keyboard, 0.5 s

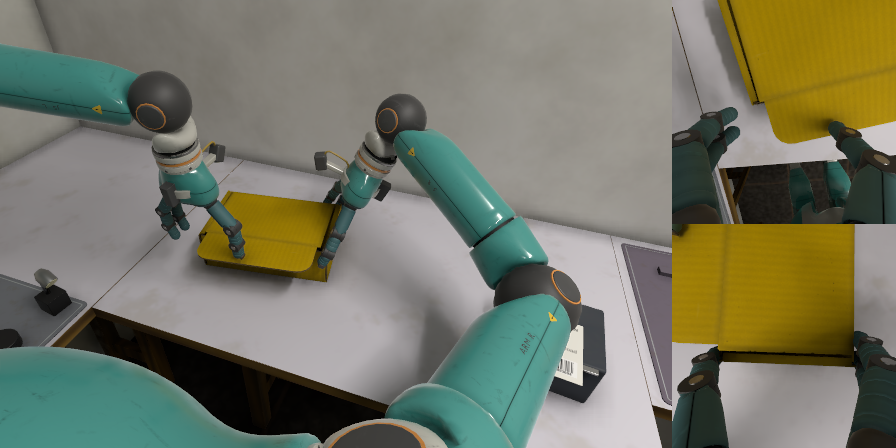R -1 473 582, -42 91 5, 9 -1 100, 126, tips 0 -74 145, 12 78 144, -12 81 142. L -192 444 520, 5 99 10, 89 0 -45, 100, tips 0 59 146, 12 -58 147, -12 -58 146. Base. Camera 537, 1 62 78, 100 -2 0

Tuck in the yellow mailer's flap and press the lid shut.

R> x9 thumb 0 16 5 index 0 -20 7 middle 0 -26 10 L> d2 f33 w11 k3 e4 j2 x1
